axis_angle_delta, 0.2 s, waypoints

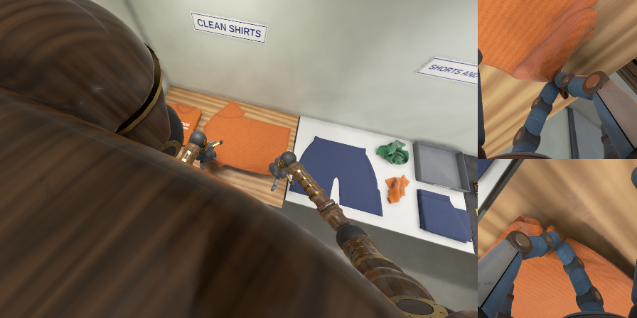R 446 0 884, 0 0 -100, -36 93 0, 0, tips 0 -9 179, 116 0 177, 0 11 179, -116 0 177. L 231 403 961, 0 0 -100, 37 -93 0, 0, tips 0 10 179, 126 0 173, 0 -10 181, -116 0 177. Base. Head 38 70. Camera 75 34 1937, 27 20 -94, 61 -79 0

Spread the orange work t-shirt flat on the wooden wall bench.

right position: 1.3 0.4 0.7; rotation: 0.08 -0.13 -0.99 0.8; thumb: 0.0 2.4 -1.7; index: 0.0 0.0 0.0; middle: 0.0 -3.4 -2.6; ring: 0.0 0.0 0.0
left position: 2.6 1.0 1.7; rotation: 0.62 0.78 -0.06 0.1; thumb: 0.0 -2.4 -1.6; index: 0.4 0.0 -0.3; middle: 0.0 3.7 -2.9; ring: 0.0 0.0 0.0
